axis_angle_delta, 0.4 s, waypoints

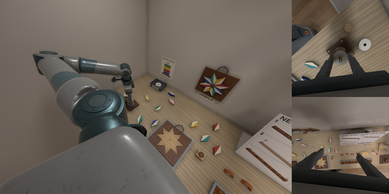R 723 -39 527, 0 0 -100, 0 -100 0, 128. L 250 594 78, 0 0 -100, 29 96 0, 54. Base. Head 60 46. Camera 94 73 657, 35 59 -73, 86 -50 0

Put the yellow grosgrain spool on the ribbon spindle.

right position: 0.0 0.0 0.0; rotation: 0.62 -0.79 0.07 0.1
left position: 0.1 0.0 0.2; gripper: 7.0
base: 0.0 0.0 0.0
head: -0.1 -0.1
